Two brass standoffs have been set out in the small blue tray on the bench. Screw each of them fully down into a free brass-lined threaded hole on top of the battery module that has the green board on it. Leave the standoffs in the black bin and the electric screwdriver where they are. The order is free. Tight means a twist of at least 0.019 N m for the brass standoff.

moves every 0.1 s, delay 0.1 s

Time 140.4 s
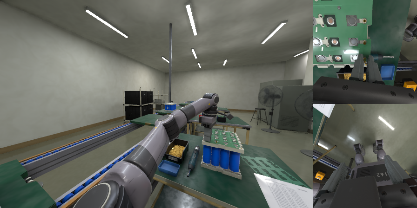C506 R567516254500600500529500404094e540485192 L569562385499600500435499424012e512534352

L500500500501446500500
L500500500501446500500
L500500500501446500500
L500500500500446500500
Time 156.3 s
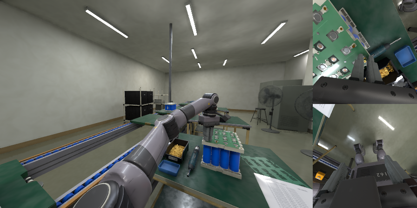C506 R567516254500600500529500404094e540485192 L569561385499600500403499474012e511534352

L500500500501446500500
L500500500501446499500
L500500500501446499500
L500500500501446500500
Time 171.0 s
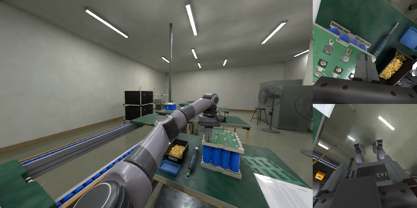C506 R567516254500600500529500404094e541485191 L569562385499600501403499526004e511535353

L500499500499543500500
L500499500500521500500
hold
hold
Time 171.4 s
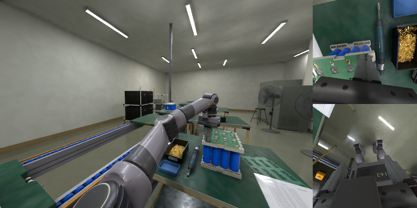C506 R567516254500600500529500404094e541485191 L569562385499600500434499575004e511534353

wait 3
L500498500
hold
hold
L500498500501500500510
L500498500501500500508
hold
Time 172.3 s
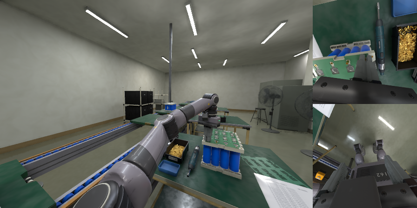C506 R567516254500600500529500404094e541485191 L569562385499600501434499575004e511534353

L500498500500500500500
hold
hold
L500501500500488500500
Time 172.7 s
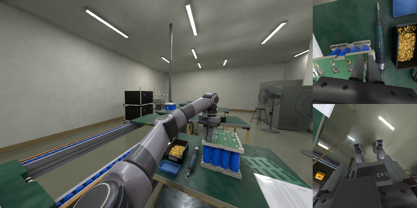C506 R567516254500600500529500404094e541485192 L569561385499600501434499575012e511533353

L500501500500467500500
L500501500501451500500
L500500500501446500500
L500500500501446500500
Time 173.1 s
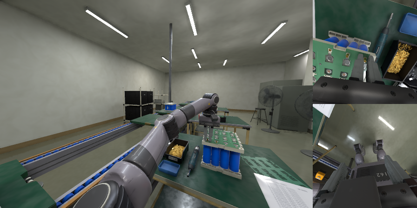C506 R567516254500600500529500404094e541485192 L569562385499600501409499541012e511534353

L500500500500446500500
L500500500500446499500
L500500500501446499500
L500500500501446500500
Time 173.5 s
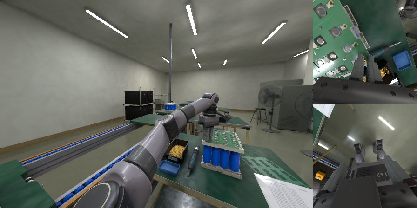C506 R567516254500600500529500404094e541485192 L569562385499600500411499454012e511534353

L500500500501446500500
L500500500501446500500
L500500500501446500500
L500500500501446500500
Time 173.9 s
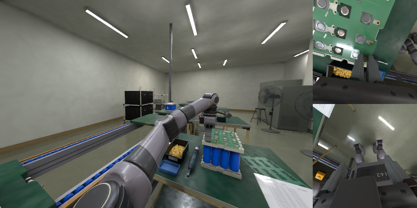C506 R567516254500600500529500404094e541485192 L569562385499600501462500408012e511534353

L500500500501446499500
L500500500500446499500
L500500500500446500500
L500500500501446500500
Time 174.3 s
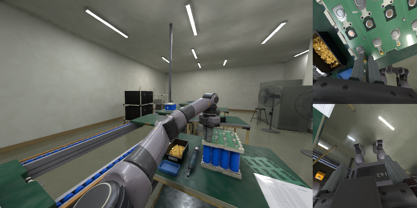C506 R567516254500600500529500404094e541485192 L569562385499600500549501413012e511535353

L500500500501445500500
L500500500501445500500e500497500
L500500500501446500500
L500500500501446500500
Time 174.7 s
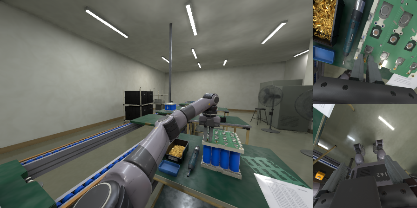C506 R567516254500600500530500404094e541485191 L569562385499600501594501466012e512535353

L500501500500446499500
L500500500500446499500
L500500500501446500500
L500500500501446500500
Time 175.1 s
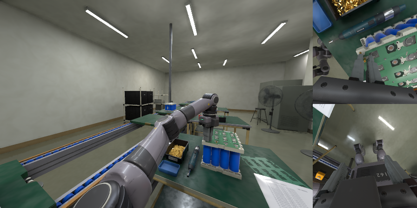C506 R567516254500600500529500404094e541485191 L569562385499600500590500544012e511535353

L500500500501446500500
L500500500500458500500
L500500499500479500500
hold
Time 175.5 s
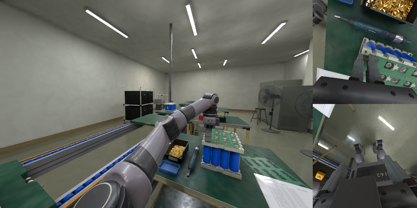C506 R567516254500600500529500404094e541485191 L569562385499600501534500594012e512535353

hold
hold
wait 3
L500501501
hold
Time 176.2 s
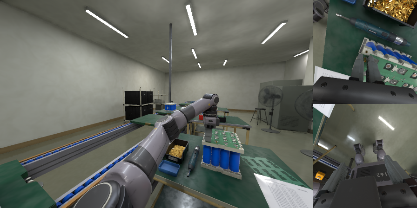C506 R567516254500600500529500404094e541485191 L569562385499600501532500595012e512535353

L500500500
hold
L500500500500500500488
L500500500
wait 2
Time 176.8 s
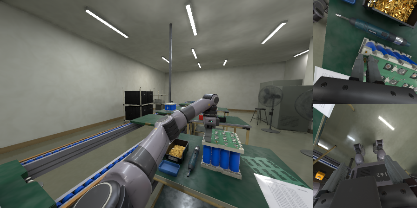C506 R567516254500600500529500404094e541485191 L569562385499600501532500595012e512536353

hold
hold
L500500500500503500500
L500500500499522500500
L500500500499543500500
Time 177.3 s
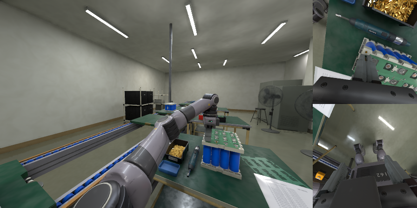C506 R567516254500600500529500404094e541485191 L569562385499600501534499594004e512536353

L500500500499552500500
L500500500500554500500
L500500500500554500500
L500500500499554500500
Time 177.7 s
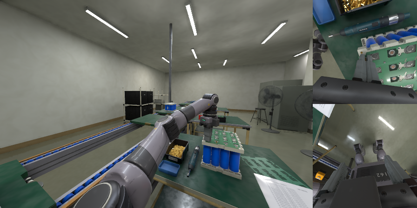C506 R567516254500600500529500404094e541485191 L569562385499600501587500550004e511535353

L500500500499555501500
L500500500500555501500
L500500500499554500500
L500500500499554500500
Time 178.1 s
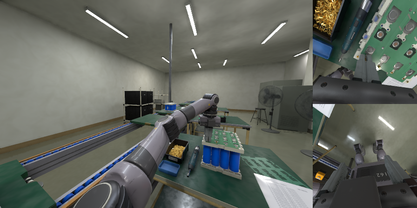C506 R567516254500600500529500404094e541485191 L569562385499600501596502472004e512535353

L500500500499554500500
L500500500499554500500
L500500500499554500500
L500500500500555500500
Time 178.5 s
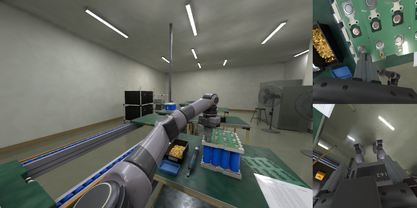C506 R567516254500600500529500404094e541485191 L569562385499600500546501411004e511535353

L500500500500554500500
L500500500499554501500
L500500500499554501500
L500500500500555500500
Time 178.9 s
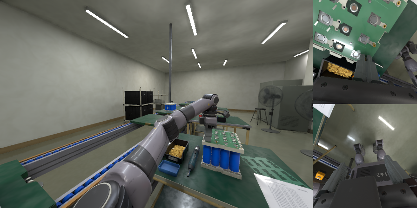C506 R567516254500600500529500404094e541485191 L569562385499600501468500405004e511535353

L500500500499555500500
L500500500499554500500
L500500500500554500500
L500500500500554500500
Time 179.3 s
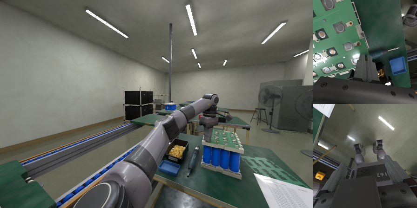C506 R567516254500600500529500404094e541485191 L569562385499600500414499449004e511535353

L500500500499554501500
L500500500499554501500
L500500500500555500500
L500499500500551500500
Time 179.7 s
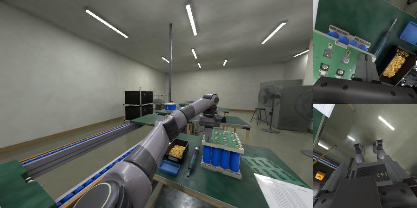C506 R567516254500600500529500404094e541485191 L569562385499600500407499536004e511535353

L500499500500532500500
hold
L500499500500502500500
hold
